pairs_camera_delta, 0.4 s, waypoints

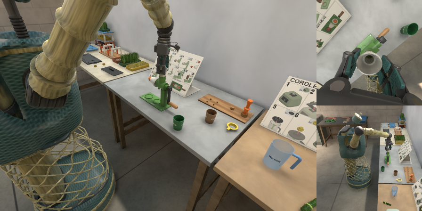R 25 -208 902, -3 82 56, -30 53 -79, 55. Base. Camera 586, 3 -83 -56

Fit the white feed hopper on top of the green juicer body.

position x=+1 y=+2 z=+1 rotation rx=+0.1 ry=+0.0 rz=+0.0 grip=-7 | base forward=+0 left=+0 turn_left=+0.0
